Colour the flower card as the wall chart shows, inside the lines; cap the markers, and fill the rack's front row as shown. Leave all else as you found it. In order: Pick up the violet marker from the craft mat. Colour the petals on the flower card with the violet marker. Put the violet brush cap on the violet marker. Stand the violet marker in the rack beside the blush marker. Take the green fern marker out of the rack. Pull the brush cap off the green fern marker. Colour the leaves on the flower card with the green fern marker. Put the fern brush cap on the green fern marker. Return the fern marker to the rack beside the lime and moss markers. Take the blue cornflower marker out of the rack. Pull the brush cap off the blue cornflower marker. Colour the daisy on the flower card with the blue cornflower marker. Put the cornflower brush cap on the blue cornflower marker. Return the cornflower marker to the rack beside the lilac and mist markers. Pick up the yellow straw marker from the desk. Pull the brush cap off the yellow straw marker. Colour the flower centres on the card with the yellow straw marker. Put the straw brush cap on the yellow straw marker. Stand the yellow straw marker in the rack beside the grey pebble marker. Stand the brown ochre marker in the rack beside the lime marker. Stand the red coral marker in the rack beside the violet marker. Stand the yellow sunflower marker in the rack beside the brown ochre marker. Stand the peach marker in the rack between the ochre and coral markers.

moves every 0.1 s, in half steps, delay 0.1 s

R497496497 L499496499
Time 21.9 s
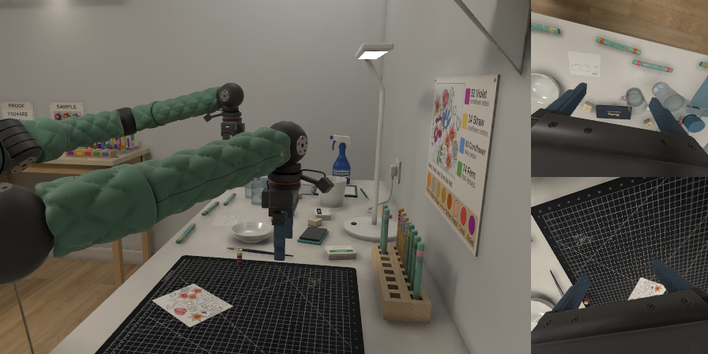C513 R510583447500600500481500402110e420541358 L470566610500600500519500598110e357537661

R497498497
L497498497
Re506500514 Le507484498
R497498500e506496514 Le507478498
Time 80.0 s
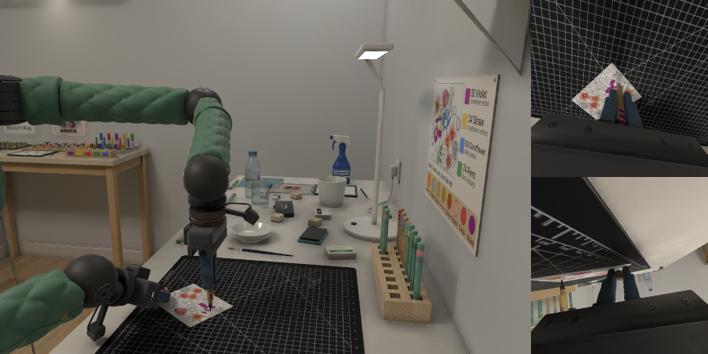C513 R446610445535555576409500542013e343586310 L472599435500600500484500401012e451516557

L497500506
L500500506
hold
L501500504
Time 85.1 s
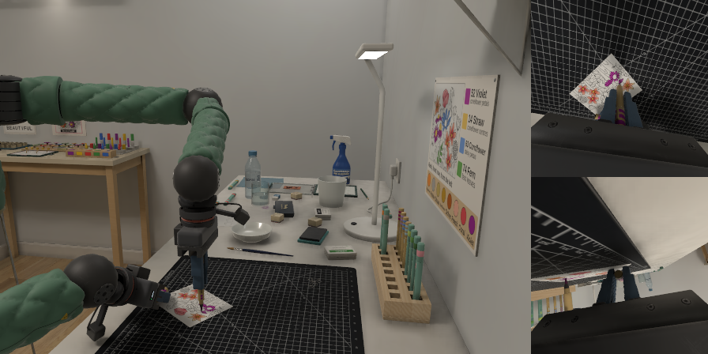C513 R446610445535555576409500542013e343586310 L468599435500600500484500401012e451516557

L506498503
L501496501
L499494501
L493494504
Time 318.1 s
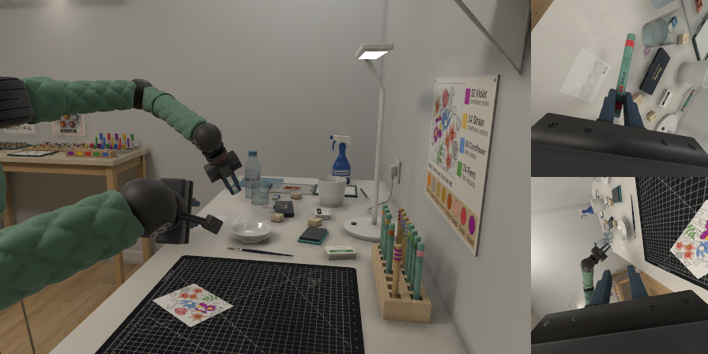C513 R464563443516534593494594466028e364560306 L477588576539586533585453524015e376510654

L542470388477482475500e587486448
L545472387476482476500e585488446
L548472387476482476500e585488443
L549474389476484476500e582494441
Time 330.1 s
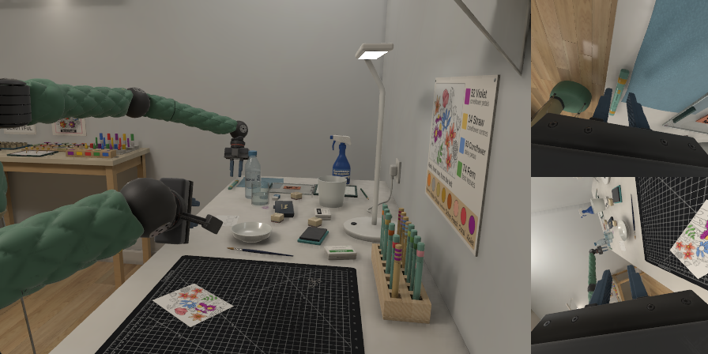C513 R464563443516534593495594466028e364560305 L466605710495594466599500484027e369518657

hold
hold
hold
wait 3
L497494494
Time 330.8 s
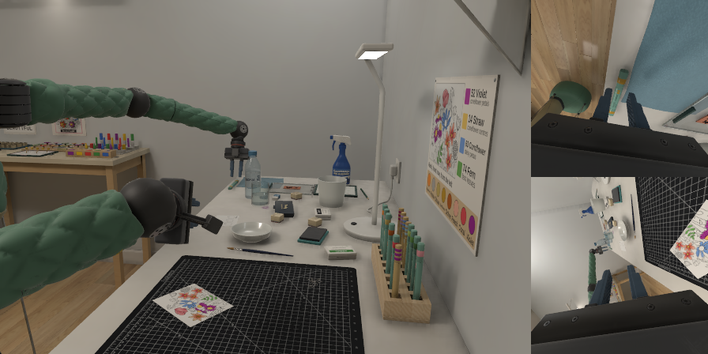C513 R464563443516534593494594466028e364560305 L466605710495594466599500484027e370518657

L496494493
L496494496
hold
hold
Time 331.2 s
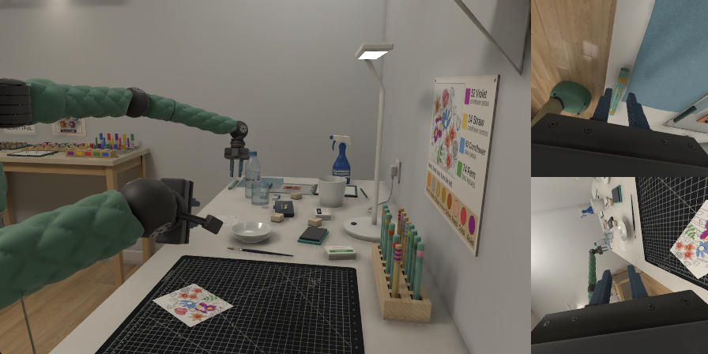C513 R464563443516534593494594466028e364560305 L466605709495594466599500484027e369518657

L497498497500502500500
L497504497
L497510497
L496514496
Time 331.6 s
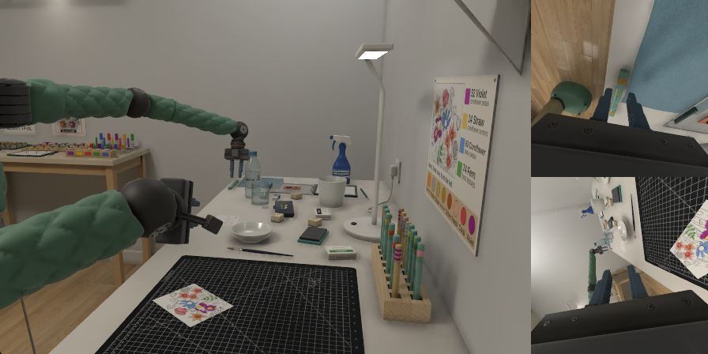C513 R464563443516534593494594466028e364560305 L466607709494594466598500483027e370519657

L496516496
L497518497
L497514497
L499506496
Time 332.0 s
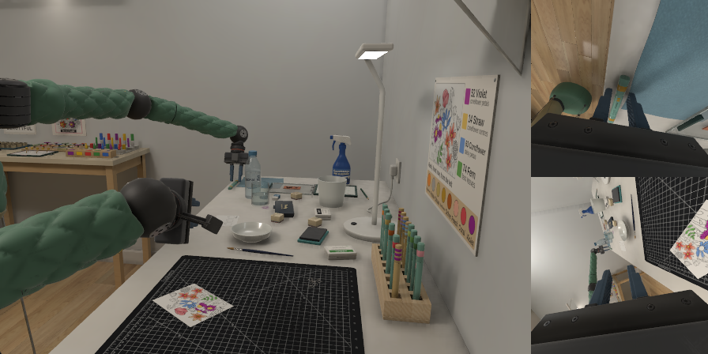C513 R464563443516534593494594466028e364560305 L466612709494594466598500483027e371520656

L497500497
hold
hold
L497496497500500500473
hold
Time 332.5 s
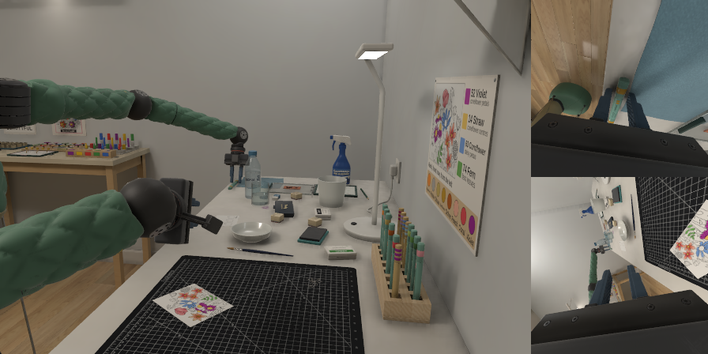C513 R464563443516534593494594466028e364560305 L466612709494594466598500483027e371520656

hold
hold
L496494499
hold
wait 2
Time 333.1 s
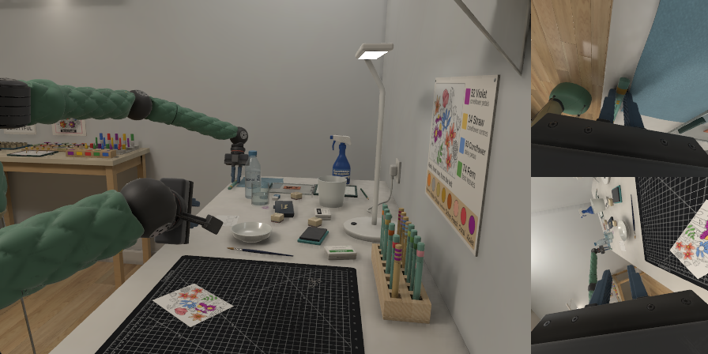C513 R464563443516534593494594466028e364560305 L466612709494594466598500483015e371520656

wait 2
L497488497
L496480496
L493470490
L488462480500502497500
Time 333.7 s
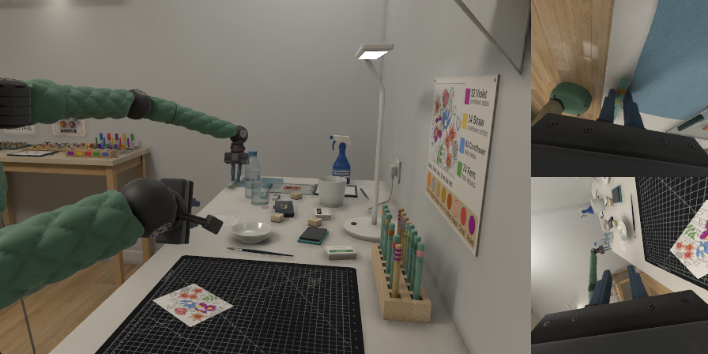C513 R464563443516534593494594466028e364560305 L466609708494594466598500483015e369519657

L481454462498508490500
L475454440498512484500
L470458416500514480500
L473462396498516476500e396504522
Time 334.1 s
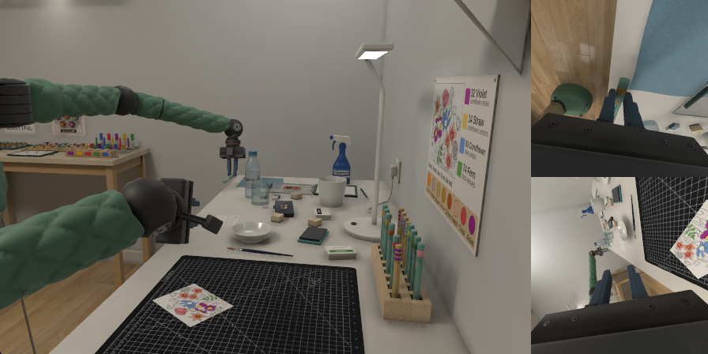C513 R464563443516534593495594466028e364560305 L462602699500594467597492476015e355516662

L481466387498518473500e411512514
L492468384501520473500e429514510
L499468383501520473500
L501472378501520473500
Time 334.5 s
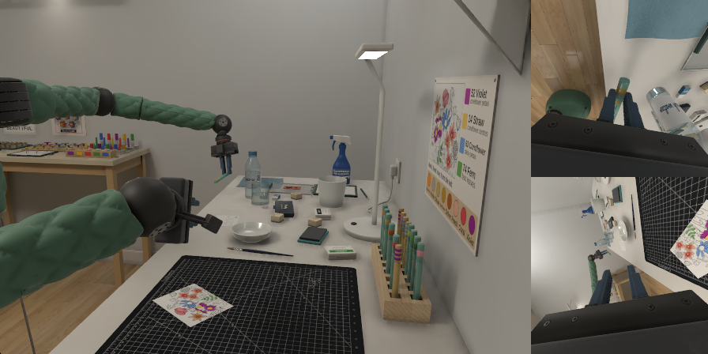C513 R464563443516534593495594466028e364560305 L459595675513594467589474463015e332518666

L506472378502520472500
L512472381504518473500e480506500
L515472378505518474500e489506500
L516474382505518474500e500502500
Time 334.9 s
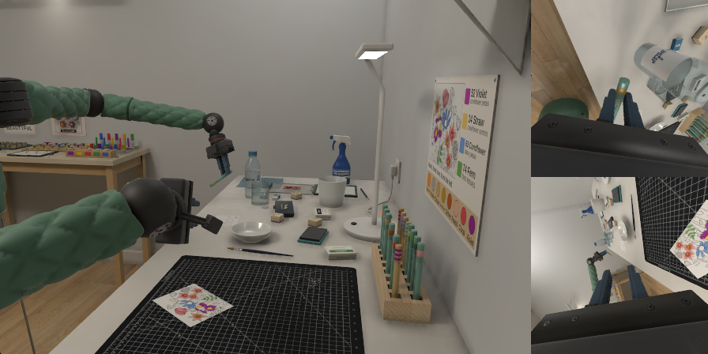C513 R464563443516534593495594466028e364560306 L461590650527591467577459450015e321519667

L521474381507518473500e508500500
L523474384508518474500e520498500
L528476385508516474500e528498500
L530476382508516474500e544496498
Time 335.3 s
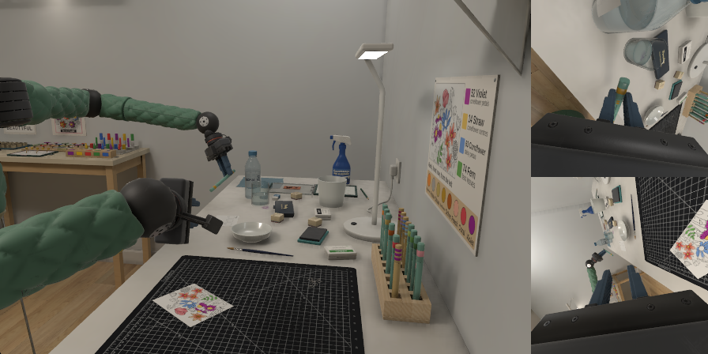C513 R464563443516534593494594466028e364560306 L466585624540586468560449438015e321520667

L532476386509516476500e552490498
L535478386511514477500e562490496
L539478388512514476500e571492493
L542478388512514476500
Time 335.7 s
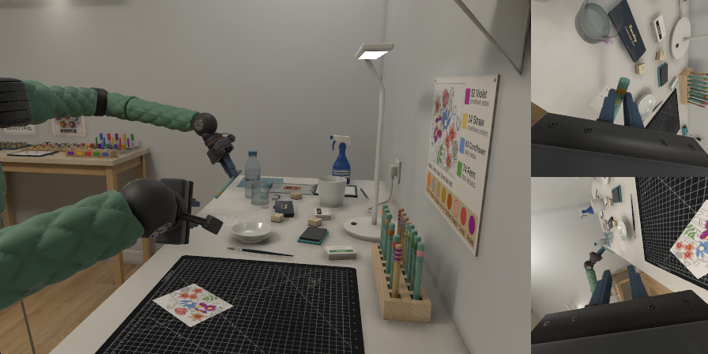C513 R464564443516534593494594466028e365560306 L474581600551580470544445428015e329518667

L545478387512514476500
L543482389511512477500
L546480389514512477500
L549482392515512479500
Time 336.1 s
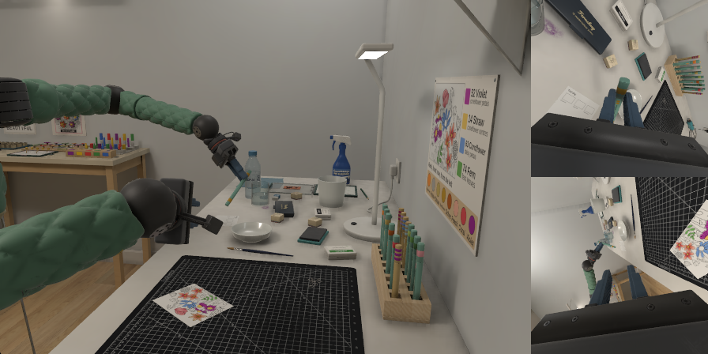C513 R464563443516534593494594466028e365560306 L484577576562573471526446420015e346516664

L550482393514510477500
L553482390514510477500e621488458
L553484396514510480500e617486448
L556482399515510481500e619486443
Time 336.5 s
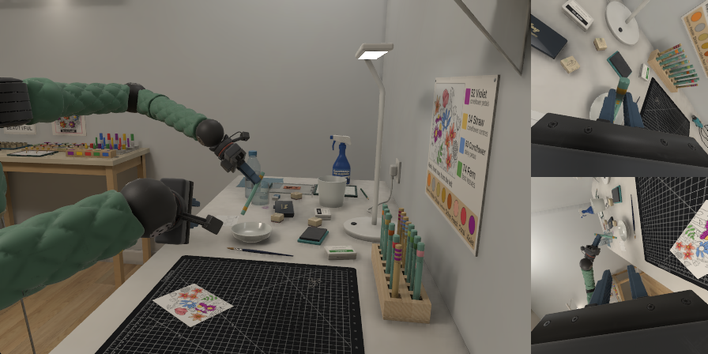C513 R464563443516534593494594466028e365560306 L496574552571566474511453413015e368514658

L558484397517508480500
L560482394515508479500
L560486400517506480500
L560488400515506481500
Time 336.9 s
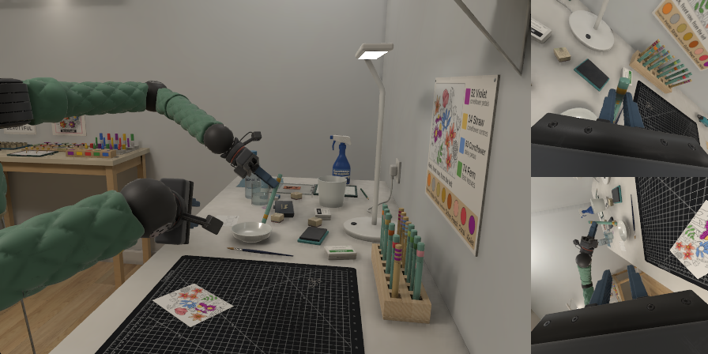C513 R464564443516534593494594466028e365560306 L510572530578558476499463407015e392511645

L563486400515506481500
L563488403517506483500e600502408
L566488403517506483500e596498404
Re504506507 L568488404517506483500e592502399
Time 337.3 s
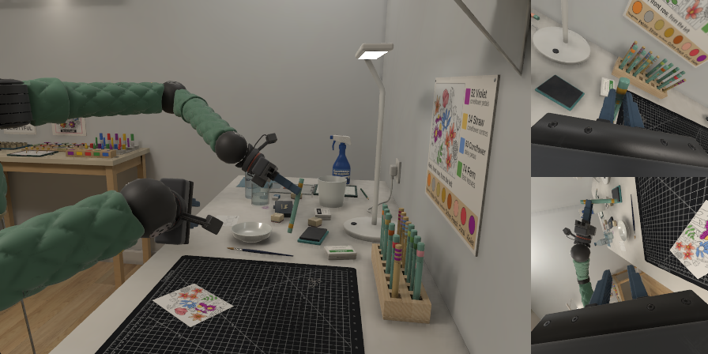C513 R464564443516534593494594466028e365560305 L527570506585549479490477403015e418511624

Re503504506 L569488405517504483500e584506395
L571490407517504483500e580510391
L575492411515502484500e573510390
L576494415514502486500e567512387
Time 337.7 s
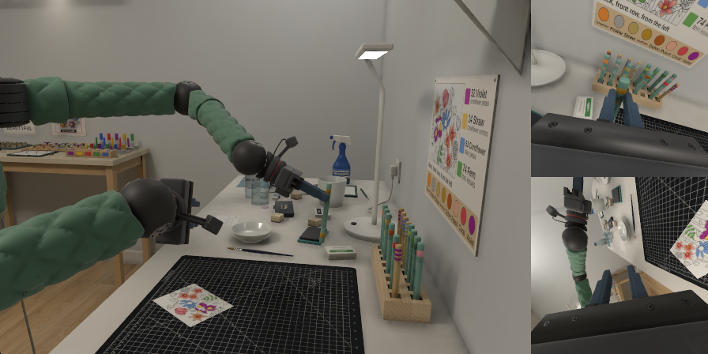C513 R464563443516534593494594466028e364559306 L541569488589542482485489402015e430512608

L574498427513502487500e556512396
L570498439510502490500e546512406
L562500459507502493500e535512423
L551502476504500496500
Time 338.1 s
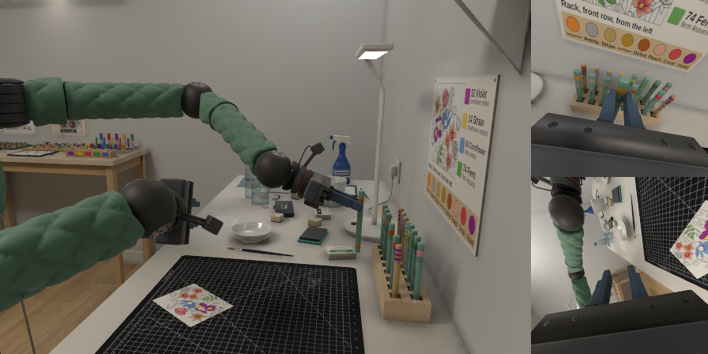C513 R464564442516534593494594466028e364560305 L558569472592535484483499401015e443512584

L545504488
L538504495
L532504498
L530502498
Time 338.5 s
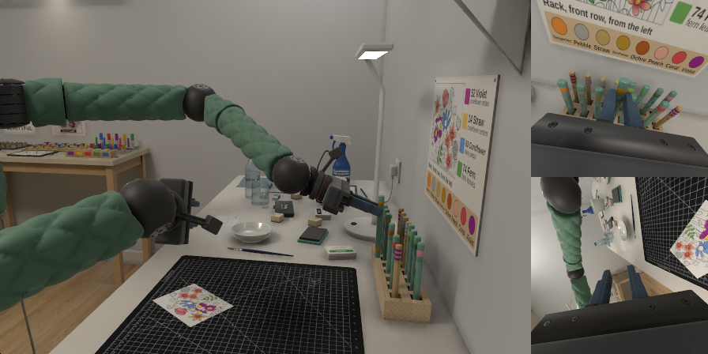C513 R464563442516534593494594466028e364560305 L567571469593535484483500401015e446514578

L521502498
L511500500
L504498501
hold
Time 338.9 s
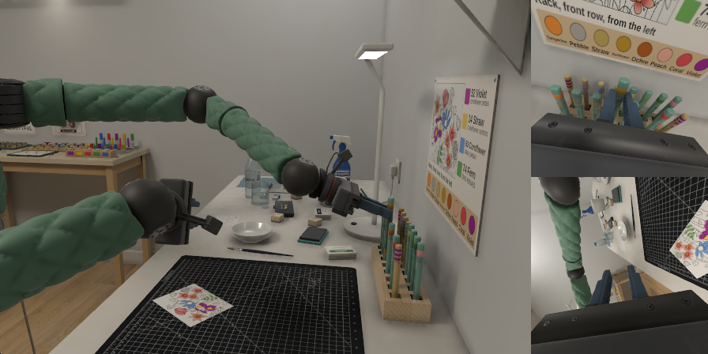C513 R464563442516534593494594466028e364560305 L571571469593534484483500401015e446515575

hold
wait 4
L499498504
hold
L499498504
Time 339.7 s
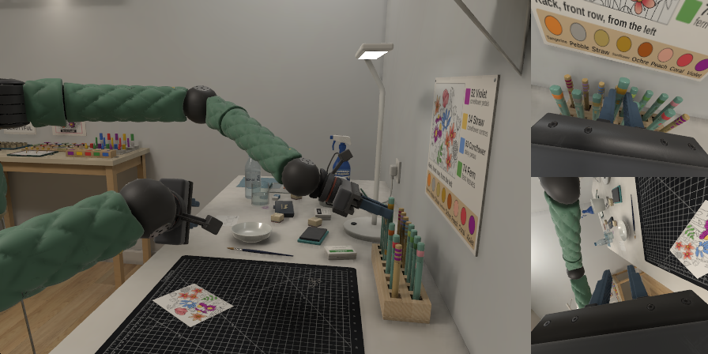C513 R464563442516534593494594466028e364560305 L571572469593535484483500401015e446515575

hold
hold
L499502501
L499508501
L499514501
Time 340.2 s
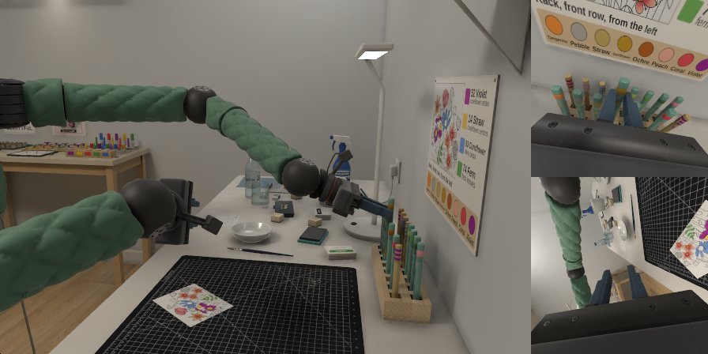C513 R464563442516534593495594466028e364560305 L571572469593535484483500401015e446516575

L499516501
L499520501
L497524500
L497528500
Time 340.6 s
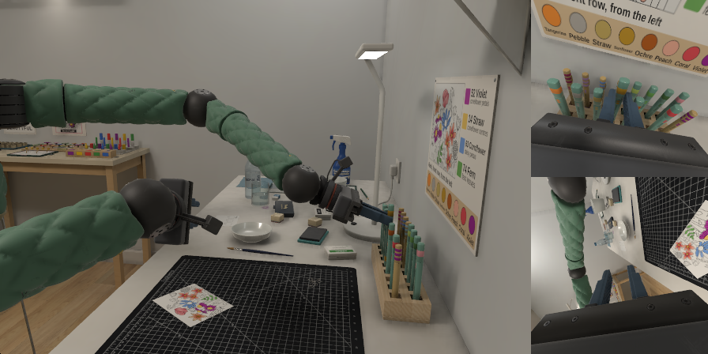C513 R464563442516534593494594466028e364560305 L571576469592535484483500401015e446518575

L497532500
L499524501
L499512501
L496502501
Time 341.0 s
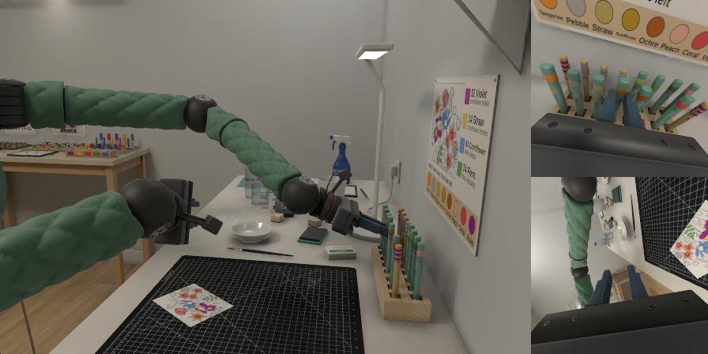C513 R464563442516534593494594466028e364560305 L571583469593534484483500401015e447522574

hold
hold
hold
L499498501500500500510
L499498501500500500509
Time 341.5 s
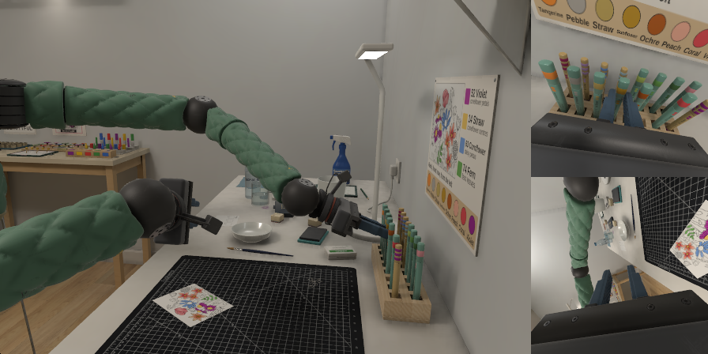C513 R464563442516534593495594466028e364560305 L571584469593534484483500401015e447523574

hold
hold
hold
hold
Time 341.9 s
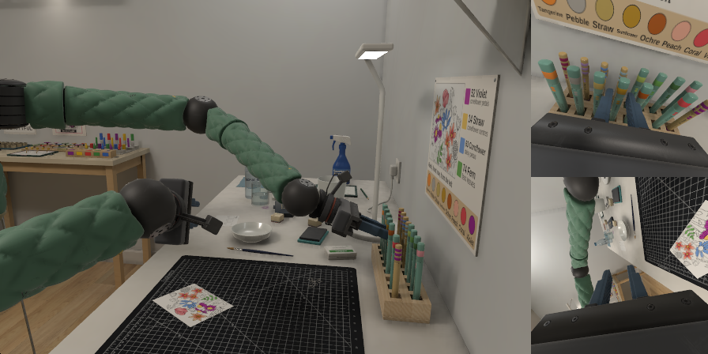C513 R464563442516534593494594466028e364560305 L571584469593535484483500401024e447523574

L499496501
hold
hold
hold
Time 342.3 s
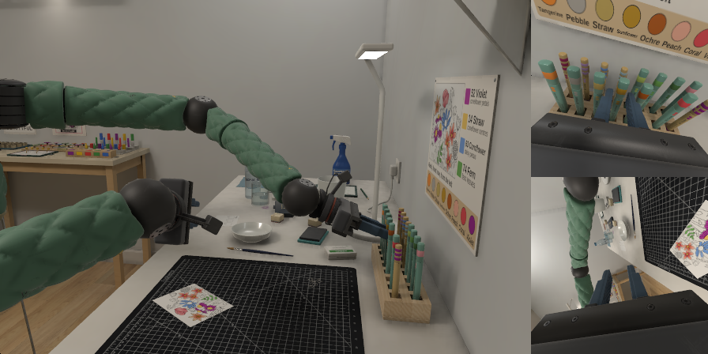C513 R464563442516534593495594466028e364560305 L571584469593535484483500401024e447523574

hold
hold
R493496487 L493494502
R485496469 L486492503
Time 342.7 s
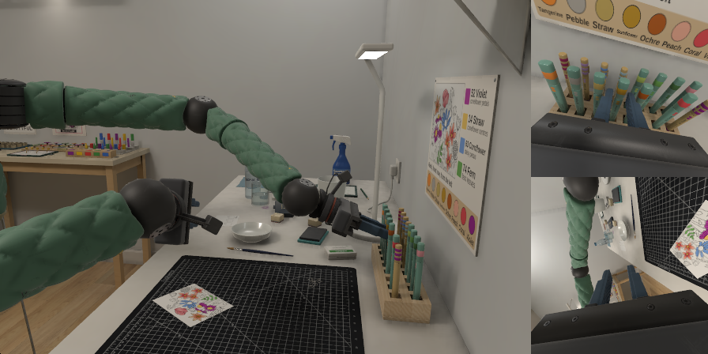C513 R464563442516534593495594466028e364560305 L571584469592535484483500401024e447523574

R475498445 L476484505
R466498426 L463476506e499492507
R459496407e430490460 L446468512496498504500e493482521
R453496396e420486459 L431464514492496509500e489480531
